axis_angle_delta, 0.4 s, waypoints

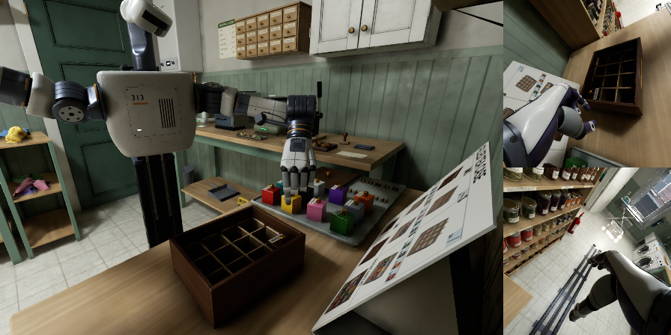R 444 -392 355, 0 0 -100, 42 -91 0, 96, tips 15 -12 123, 21 106 124, 4 106 125, -13 107 122, -28 104 102. L 575 205 130, 0 -2 -100, -74 68 -1, 11, tips 15 -29 124, 15 -66 126, 7 -44 72, -10 -40 65, -21 -39 59. Base. Camera 970 -127 376, -82 48 -32, 51 86 -1

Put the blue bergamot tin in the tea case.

right position: 0.0 0.0 0.0; rotation: -0.97 0.12 -0.22 0.1
left position: -11.3 11.5 0.0; rotation: 0.19 0.07 0.98 2.8; thumb: 0.0 0.0 0.0; index: -0.1 0.0 0.0; middle: -0.1 0.1 0.2; ring: 0.0 0.0 0.1; little: 0.1 0.0 0.1
base: 0.0 0.0 0.0
